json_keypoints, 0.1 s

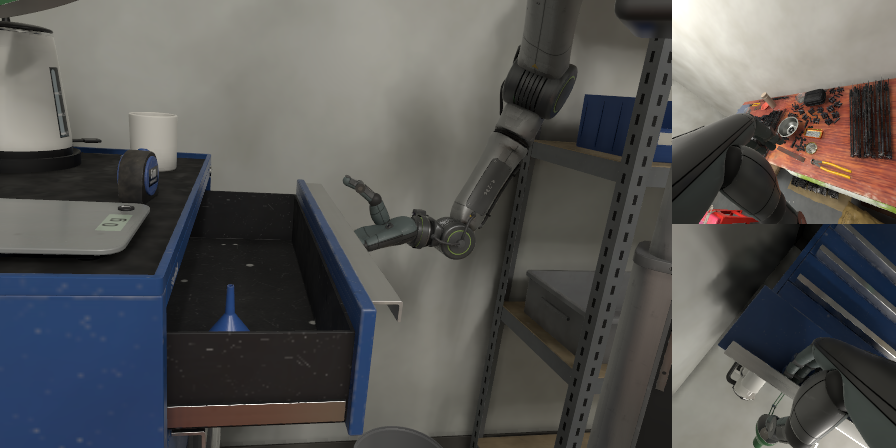R -37 -613 132, 50 -50 70, 49 -50 -71, 45, tips 18 24 148, 25 86 149, 5 87 149, -15 86 144, -32 90 130. L 728 265 299, 0 0 -100, -100 0 0, 114, tips 18 13 147, 25 -124 148, 5 -124 149, -15 -125 145, -33 -123 122. Camera 749 -82 340, -80 -54 -27, -57 81 8
{"right": {"points": [-97.2, -553.0, 47.2, -53.3, -597.0, 154.8, -21.3, -629.7, 108.8], "thumb": [17.9, 24.0, 147.8], "index": [24.6, 86.0, 149.1], "middle": [4.9, 87.4, 148.9], "ring": [-14.9, 86.5, 144.5], "little": [-32.3, 89.5, 129.6]}, "left": {"points": [728.6, 265.1, 419.3, 661.2, 265.3, 299.4, 795.4, 265.4, 299.2], "thumb": [17.9, 12.6, 147.0], "index": [25.1, -124.1, 148.4], "middle": [4.8, -124.5, 149.1], "ring": [-14.9, -125.3, 144.6], "little": [-33.4, -122.9, 122.4]}}

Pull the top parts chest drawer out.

{"right": {"points": [-102.5, -547.0, 48.2, -58.5, -591.5, 155.3, -27.3, -623.1, 110.9], "thumb": [17.9, 23.5, 148.3], "index": [24.4, 82.4, 148.6], "middle": [4.9, 87.5, 148.9], "ring": [-14.8, 84.9, 144.1], "little": [-32.7, 87.2, 129.9]}, "left": {"points": [728.9, 265.0, 419.1, 661.7, 265.1, 299.1, 795.9, 265.1, 299.0]}}
